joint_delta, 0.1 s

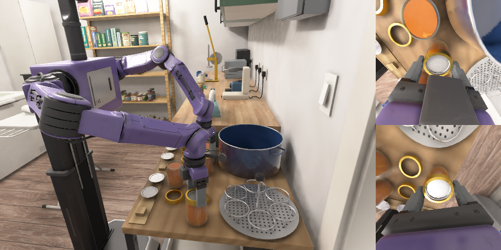R joints 91 49 66 88 -66 -80 -147, 540 -278 105, 0 0 -100, 47 -88 0, 71. L joints 107 -5 36 69 -29 -59 122, 551 16 107, 1 0 -100, 85 -53 1, 71. Torso joints 815. Base. Camera 612 -862 586, -14 92 -36, 99 13 -5

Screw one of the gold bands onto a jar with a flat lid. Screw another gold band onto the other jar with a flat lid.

R513492474496507519727494 L470526545490448468299493 B500500500
